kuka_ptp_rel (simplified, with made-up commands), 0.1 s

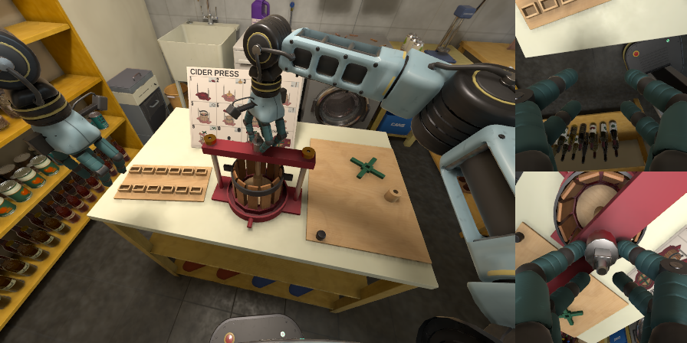R joints 103 18 -92 77 -79 94 -152, 518 -47 1084, 1 1 -100, 86 51 1, 27, tips 19 -21 131, 19 22 132, -19 20 131, -19 -20 131. L joints 104 69 -85 112 -79 105 -70, 422 300 1105, 0 0 -100, -40 -91 0, 43, tips 19 30 131, 19 -30 131, -19 -29 131, -19 29 131. Torso joints 726. Base. Head -4 50. Camera 131 -4 1421, 64 -5 -77, -7 -100 0

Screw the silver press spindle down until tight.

R: PTP_REL {A1 0.65, A2 0.54, A3 -0.97, A4 1.19, A5 0.70, A6 -0.66, A7 11.42}
R: GRIP(11.1)
R: SET_thumb({thumb_x 0.0, thumb_y -3.5, thumb_z -1.6})
R: SET_index({index_x 0.0, index_y -0.1, index_z -2.6})
R: SET_middle({middle_x 0.0, middle_y 0.5, middle_z -1.9})
R: SET_ring({ring_x 0.0, ring_y -0.5, ring_z -1.9})
L: GRIP(43.2)
